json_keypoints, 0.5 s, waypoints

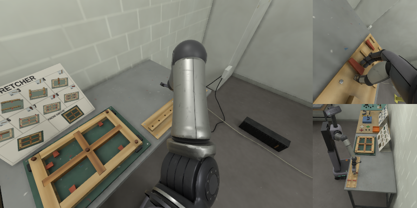R 283 -624 17, -1 0 -100, -22 -98 0, 31, tips 13 18 105, 20 61 105, 6 61 105, -9 33 55. Base. Head -56 48. Camera 94 -69 589, 37 -55 -75, -83 -56 0
{"arm": {"points": [283.7, -623.5, 137.3, 288.5, -599.1, 17.2, 277.4, -648.4, 17.4], "thumb": [12.8, 17.9, 104.8], "index": [20.0, 61.3, 105.2], "middle": [5.6, 60.8, 105.0], "ring": [-8.6, 33.5, 55.2]}, "base": [0.0, 0.0, 0.000], "head": [-0.981, 0.839]}

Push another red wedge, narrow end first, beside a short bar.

{"arm": {"points": [283.8, -623.3, 136.0, 287.5, -604.7, 15.9, 278.9, -642.6, 16.1], "thumb": [12.8, 23.9, 104.8], "index": [20.1, 56.2, 105.2], "middle": [5.6, 55.1, 105.0], "ring": [-8.8, 33.6, 54.9]}, "base": [0.0, 0.1, 0.000]}
